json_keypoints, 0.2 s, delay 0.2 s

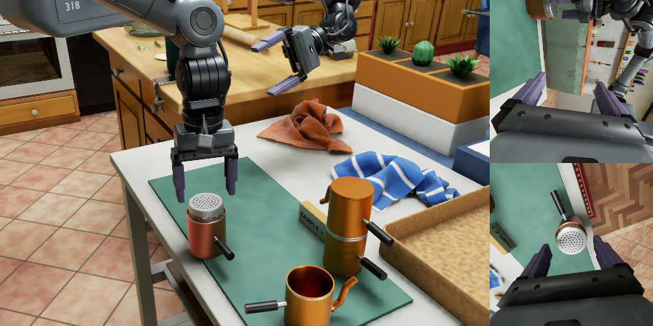R 559 -172 936, 0 -1 -100, -59 -81 1, 80. L 485 116 1070, -32 -89 -33, -25 -25 94, 94. Base. Camera 1038 -688 1368, -53 70 -47, 79 61 0
{"right": {"points": [559.1, -171.1, 1055.6, 588.2, -131.6, 935.2, 529.5, -213.0, 936.1]}, "left": {"points": [523.5, 223.2, 1109.0, 470.7, 102.1, 1123.4, 499.1, 130.8, 1016.7]}, "base": [0.0, 0.0, 0.000]}

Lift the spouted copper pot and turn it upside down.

{"right": {"points": [567.4, -174.1, 1055.5, 584.7, -119.4, 935.7, 560.6, -230.8, 935.6]}, "left": {"points": [548.1, 188.1, 1127.8, 506.4, 63.7, 1148.8, 502.3, 99.1, 1040.5]}, "base": [-0.1, -0.1, 0.000]}
